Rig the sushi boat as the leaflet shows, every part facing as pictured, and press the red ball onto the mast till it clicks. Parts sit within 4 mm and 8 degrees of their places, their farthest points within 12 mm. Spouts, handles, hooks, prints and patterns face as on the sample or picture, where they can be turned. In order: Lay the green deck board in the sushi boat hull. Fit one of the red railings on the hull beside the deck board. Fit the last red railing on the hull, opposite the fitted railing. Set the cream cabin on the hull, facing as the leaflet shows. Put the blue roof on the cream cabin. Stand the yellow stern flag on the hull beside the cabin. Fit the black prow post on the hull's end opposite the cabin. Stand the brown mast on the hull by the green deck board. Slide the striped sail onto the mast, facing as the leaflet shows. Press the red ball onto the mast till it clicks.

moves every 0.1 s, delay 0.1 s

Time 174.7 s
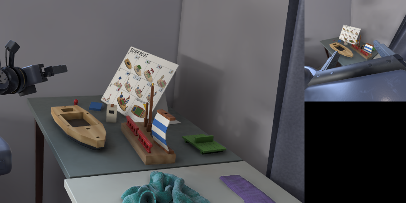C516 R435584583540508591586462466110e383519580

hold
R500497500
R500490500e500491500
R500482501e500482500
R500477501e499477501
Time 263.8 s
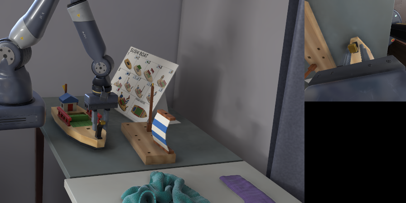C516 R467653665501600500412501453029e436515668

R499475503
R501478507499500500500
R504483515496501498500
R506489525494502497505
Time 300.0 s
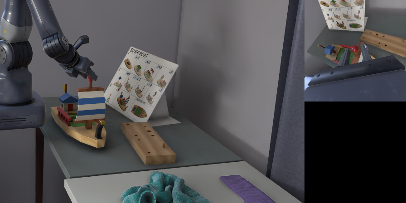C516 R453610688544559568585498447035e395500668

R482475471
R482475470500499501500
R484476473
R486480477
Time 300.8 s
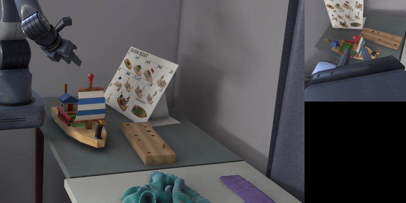C516 R441594669543560568585499447035e381500678

hold
hold
hold
hold
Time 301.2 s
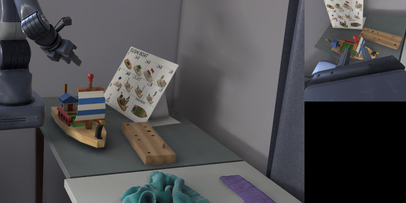C516 R441594669543560568585499447035e381500679

hold
hold
hold
hold
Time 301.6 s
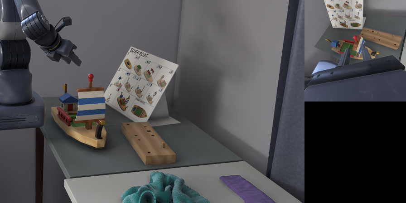C516 R441594669543560568585499447035e381500679

done
